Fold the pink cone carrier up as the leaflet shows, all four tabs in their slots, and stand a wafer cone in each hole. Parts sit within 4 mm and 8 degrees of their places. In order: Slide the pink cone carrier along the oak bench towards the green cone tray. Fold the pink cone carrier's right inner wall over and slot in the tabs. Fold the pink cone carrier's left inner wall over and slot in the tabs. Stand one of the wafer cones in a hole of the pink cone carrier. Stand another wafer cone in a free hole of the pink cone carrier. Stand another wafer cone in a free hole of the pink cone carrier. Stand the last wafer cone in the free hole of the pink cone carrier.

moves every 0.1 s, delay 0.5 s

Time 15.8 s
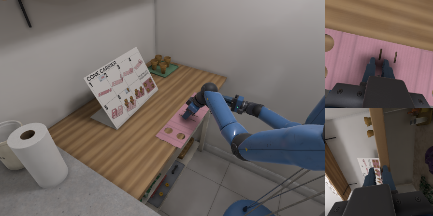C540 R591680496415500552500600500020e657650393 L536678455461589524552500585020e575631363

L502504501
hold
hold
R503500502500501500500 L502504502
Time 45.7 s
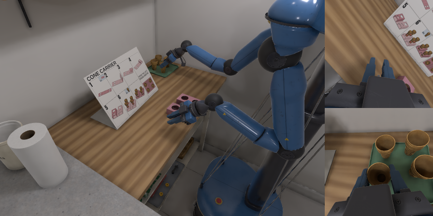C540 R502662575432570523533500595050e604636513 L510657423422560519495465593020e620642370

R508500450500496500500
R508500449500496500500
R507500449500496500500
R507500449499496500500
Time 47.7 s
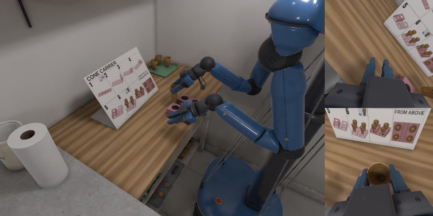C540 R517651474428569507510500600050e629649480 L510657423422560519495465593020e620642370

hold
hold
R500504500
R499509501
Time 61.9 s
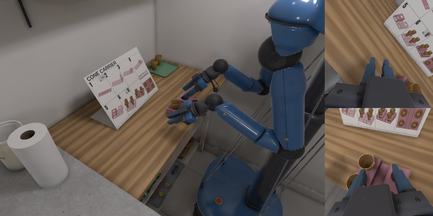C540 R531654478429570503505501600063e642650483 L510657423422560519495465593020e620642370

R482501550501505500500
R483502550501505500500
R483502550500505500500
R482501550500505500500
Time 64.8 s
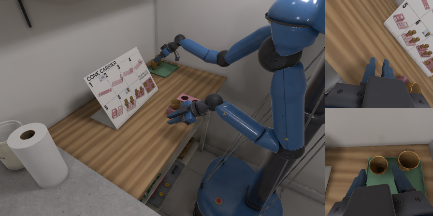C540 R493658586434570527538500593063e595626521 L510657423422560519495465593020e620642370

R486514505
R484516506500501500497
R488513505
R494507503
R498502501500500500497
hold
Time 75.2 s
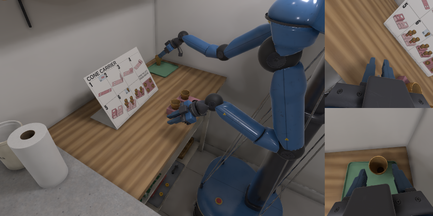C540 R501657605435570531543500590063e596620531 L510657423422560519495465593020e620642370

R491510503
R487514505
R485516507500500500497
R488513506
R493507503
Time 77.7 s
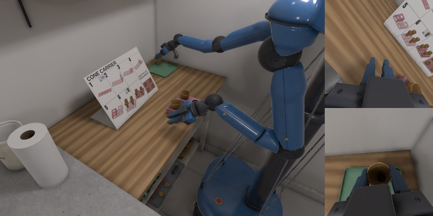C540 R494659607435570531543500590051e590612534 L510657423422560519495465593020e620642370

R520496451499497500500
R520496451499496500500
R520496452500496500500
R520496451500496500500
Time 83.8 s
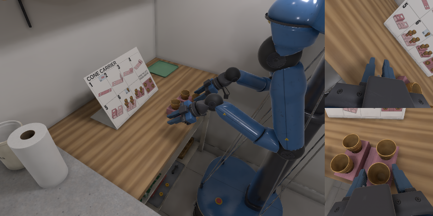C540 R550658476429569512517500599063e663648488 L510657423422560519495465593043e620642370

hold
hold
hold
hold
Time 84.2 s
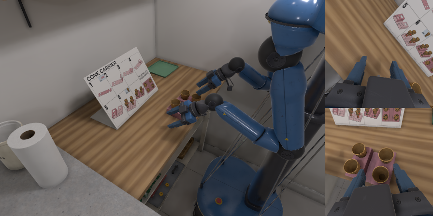C540 R551648476429569512517500599084e658649487 L510657423422560519495465593068e620642370

hold
hold
hold
hold
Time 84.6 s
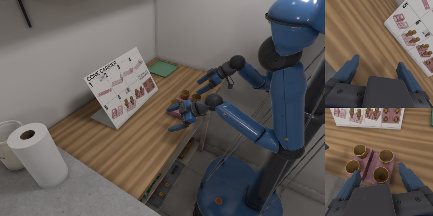C540 R551647476429570512517500599094e658649487 L510657423422560519495465593094e620642370

hold
hold
hold
hold
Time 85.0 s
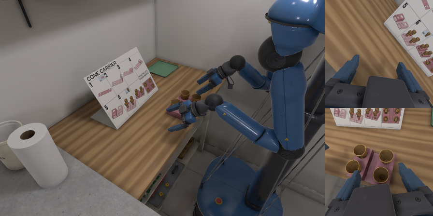C540 R551647476429569512517500599094e658649487 L510657423422560519495465593094e620642370

hold
hold
hold
hold
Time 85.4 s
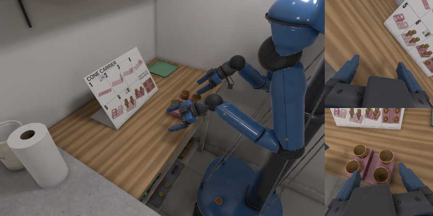C540 R551647476429569512517500599094e658649487 L510657423422560519495465593094e620642370

done
